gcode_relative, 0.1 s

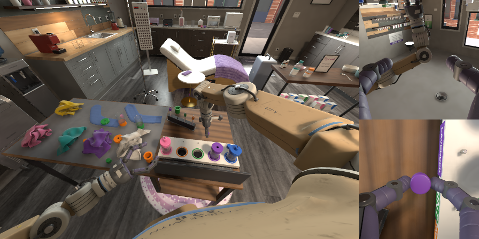R 448 -354 918, -12 -17 -98, -85 52 2, 20, tips 0 -17 145, 0 20 146. L 350 4 1081, 36 -93 0, 93 36 0, 69, tips 0 43 146, 0 -42 147. Base. Head -22 46. Camera 80 -10 1513, 65 -27 -71, -38 -93 1

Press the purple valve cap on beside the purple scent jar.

T1 G91 G1 X-7.4 Y3.0 Z4.4 A-1.1 B0.7 C-8.2 S5.5
T2 G91 G1 X0.0 Y0.0 Z0.0 A0.0 B0.0 C0.0 S69.2
